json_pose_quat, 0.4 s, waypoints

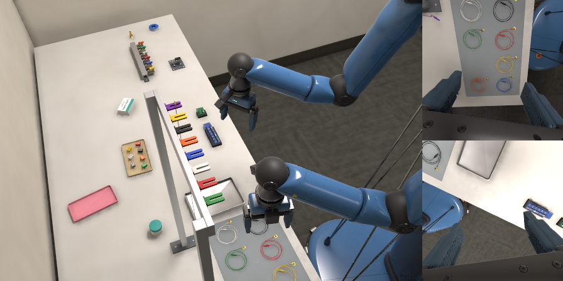R 519 -272 262, 4 1 -100, 80 -60 3, 94. L 490 116 260, 1 -1 -100, -100 -3 -1, 94. Base. Camera 622 662 1224, -1 -67 -75, -99 8 -6
{"right": {"position": [0.519, -0.272, 0.262], "rotation": [0.007, 0.893, 0.449, 0.022], "gripper": 0.094}, "left": {"position": [0.490, 0.116, 0.260], "rotation": [0.000, 0.719, -0.695, 0.004], "gripper": 0.094}, "base": [0.000, 0.000, 0.000]}

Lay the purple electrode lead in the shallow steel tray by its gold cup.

{"left": {"position": [0.491, 0.116, 0.260]}, "base": [-0.024, -0.070, 0.000]}
